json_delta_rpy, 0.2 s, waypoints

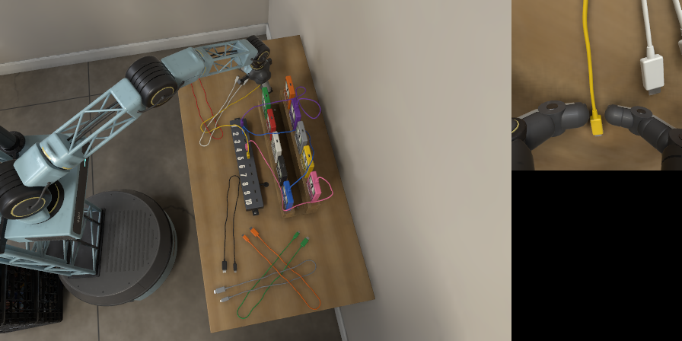R 808 564 4, 8 12 -99, -52 85 6, 16, tips 0 -20 157, 30 124 157, 0 19 160, -30 124 157. Base. Camera 737 -374 1420, 2 35 -94, 100 -6 0

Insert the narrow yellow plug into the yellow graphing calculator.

{"arm": {"position": {"x": -2.1, "y": -0.3, "z": -2.3}, "rotation": {"roll": 0.1, "pitch": 0.1, "yaw": 0.0}, "grip": 0.05, "thumb": {"thumb_x": 0.0, "thumb_y": 5.0, "thumb_z": 1.0}, "middle": {"middle_x": 0.0, "middle_y": -5.0, "middle_z": 0.0}, "ring": {"ring_x": 0.0, "ring_y": -0.2, "ring_z": 0.3}}, "base": {"forward": -0.1, "left": 0.0, "turn_left": 0.0}}
